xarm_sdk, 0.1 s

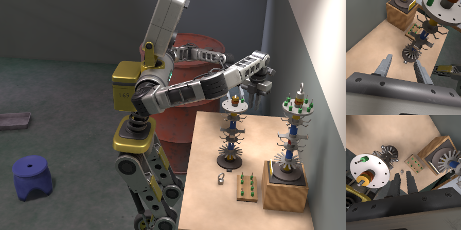R 472 -61 344, -1 -1 -100, 86 -52 0, 16. L 406 158 248, 28 -67 -68, -92 -39 0, 56. Base. Camera 339 -1601 1205, -11 85 -52, 99 14 1
right.set_servo_cartesian([471.7, -61.0, 344.1, -179.9, 0.8, 58.9])
right.set_gripper_position(126)
left.set_servo_cartesian([405.5, 158.4, 247.6, -180.0, -46.9, -67.1])
left.set_gripper_position(436)
base.move(0.0, 0.0, 0.0)

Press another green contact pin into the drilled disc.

right.set_servo_cartesian([472.0, -95.9, 307.1, -180.1, 0.9, 58.0])
left.set_servo_cartesian([405.4, 158.4, 247.8, -179.9, -46.8, -67.1])
base.move(-0.2, 0.0, 0.0)
